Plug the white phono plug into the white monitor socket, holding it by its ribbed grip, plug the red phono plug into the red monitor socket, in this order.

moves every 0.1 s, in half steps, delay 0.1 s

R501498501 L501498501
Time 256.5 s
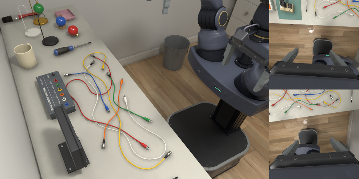C546 R525597454500600500455500589110e575549514 L579604364500600500455500589110e655549381

B505500500
B518500500
B533500500
B545500500
B551500500
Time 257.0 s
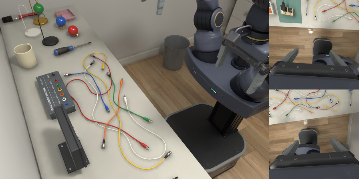C546 R517597450500600500455500589110e568549510 L571604360500600500455500589110e649549378

B550500500
B540500500
B526500500
hold
hold
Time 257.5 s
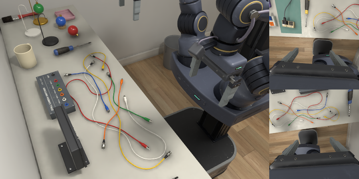C546 R497597441500600500455500589110e549549501 L551604350500600500455500589110e629549367

R506498503 L506498503
hold
hold
hold
hold
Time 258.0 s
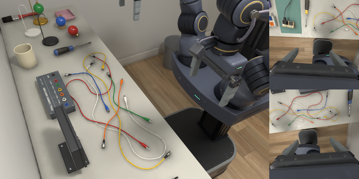C546 R498597441500600500455500589110e548549500 L552604350500600500455500589110e628549367

L496504507500500500460
L486514517500502500460
L471526531499508501460
L460536542497516506500
L456540547497526509460
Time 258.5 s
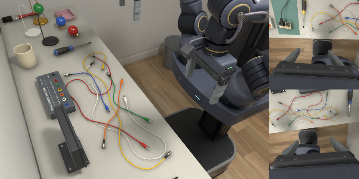C546 R498597441500600500455500589110e548549500 L547608354500600500458500591092e626549367

L459540547497532509460
L465534541498536511460
L467530535498536511466
L469528534498536511500
L469530534500536511500
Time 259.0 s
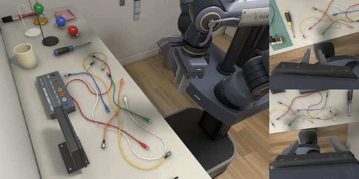C546 R498597441500600500455500589110e548549500 L537618365491600498487500599022e621549366

L470530535500536511500
L470528535500536511500
L470528535503536511500
L470528535503534511500
L470530535503536511500
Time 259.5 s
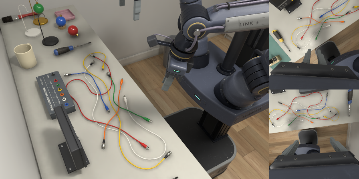C546 R498597441500600500455500589110e548549500 L528626374481598504521500598022e615549365

L470530532503536511500
L469530534505536510500
L471528534505534510500
L471530534505534510500
L471530534506536508500
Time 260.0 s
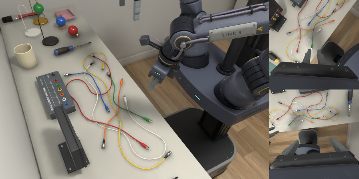C546 R498597441500600500455500589110e548549500 L519634383476596515551500586022e607551363

L471530534507536510500
L473530532507536510500
L473532532509536508500
L473532532507536507500
L474534531507534507500
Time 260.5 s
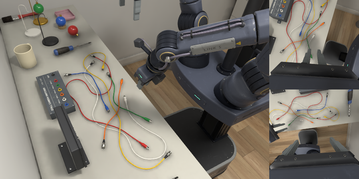C546 R498597441500600500455500589110e548549500 L511643392476593529577500564022e596555358

L474536531510534507500
L474538528510534507500
L474542531509536505500
L470552535510534504500
L466564537509532503500
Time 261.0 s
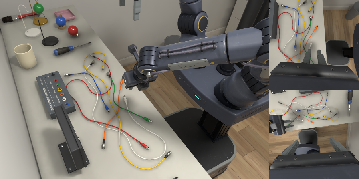C546 R498597441500600500455500589110e548549500 L504654400483589543593500536022e582565352

L469564534506522503500
L476552529503510503500
L485536519
L492522512
L496510504
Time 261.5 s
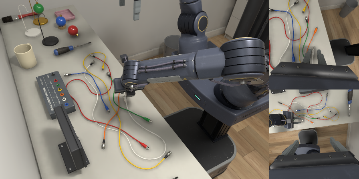C546 R498597441500600500455500589110e548549500 L497668407489586549597500522022e566579350

hold
L503498500500500500500
L503498500
hold
L501506501
L501516501
L503530500
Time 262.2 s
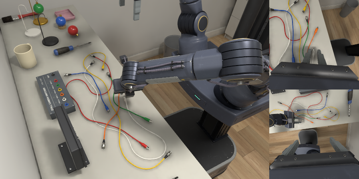C546 R498597441500600500455500589110e548549500 L496669407489586549597500523022e565580351

L501536499500502500500
L503534500
L501532501
L501522501
L501514499
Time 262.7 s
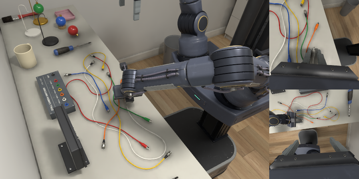C546 R498597441500600500455500589110e548549500 L496678407489586549598500522022e562585350

L501504499
hold
L501502499500500500479
hold
hold
hold
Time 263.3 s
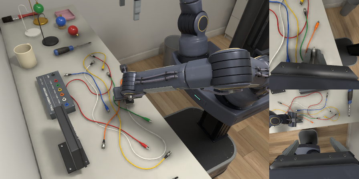C546 R498597441500600500455500589110e548549500 L496680407489586549598500522017e561586349

hold
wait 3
L504490501
L504480501499498499500
L501472501500490500500
L500474500500480500500
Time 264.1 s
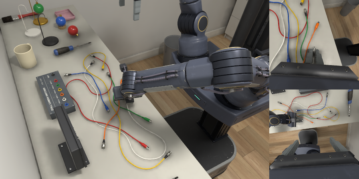C546 R498597441500600500455500589110e548549500 L496678407489587549598500522010e562584350

L500476500500470500500
L500478500500464500500
L500478500500464500500
L500478497500464500500
L500476497499462501500
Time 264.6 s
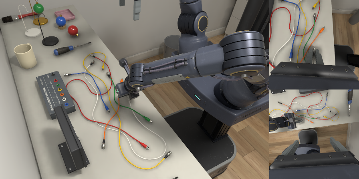C546 R498597441500600500455500589110e548549500 L496672407477586545588499547010e567575354

L500474497499462501500
L500472497500464500500
L498470493500464500500
L494472489500464500500
L492472485500462500500
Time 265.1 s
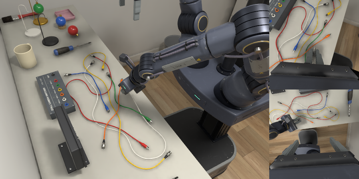C546 R498597441500600500455500589110e548549500 L495665406463586534567500574010e573565363

L489476479500462500500
L488478475499464499500
L485482469499464499500
L483486465499462501500
L480492463499462501500
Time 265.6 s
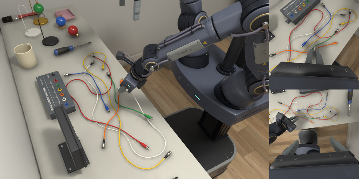C546 R498597441500600500455500589110e548549500 L492659400454587519538499592010e577558375

L479494461500464500500
L479498458500462500500
L479498455500462500500
L477500457499464501500
L477502454499462501500
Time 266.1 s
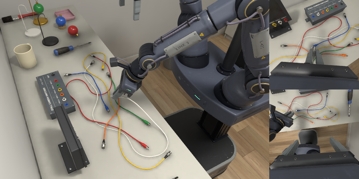C546 R498597441500600500455500589110e548549500 L486658389450587503504499600010e575557385

L477504454500464500500
L474504451500464500500
L471504446499462501500
L468506443499464501500
L457510432500466500500
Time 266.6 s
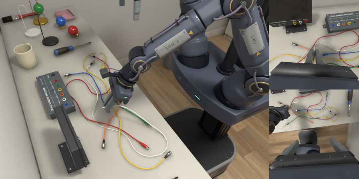C546 R498597441500600500455500589110e548549500 L478660376452587485470500595010e568561396

L445514424500470500500
L445516435500482500500
L453514456499494501500
L467510474
L480508487
